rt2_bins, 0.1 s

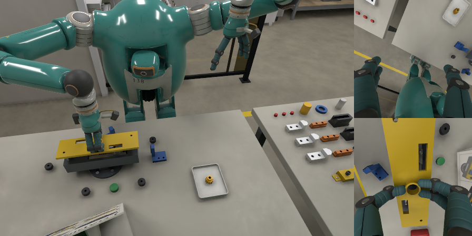R 438 -200 966, 5 0 -100, 100 -1 5, 21, tips 0 -21 129, 12 17 131, -12 17 132. L 300 270 1152, 1 0 -100, 42 -91 1, 126, tips 0 75 145, 12 -74 147, -12 -74 147. Base. Camera 939 -50 1548, -69 15 -70, 20 98 2

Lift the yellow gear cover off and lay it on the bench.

0 127 126 130 128 128 128 242 128 128 128 128 128 128 128 128 128 128 128 128 128 128 128 0 128 128 128 128 128 128 128 128 128 128 128 128
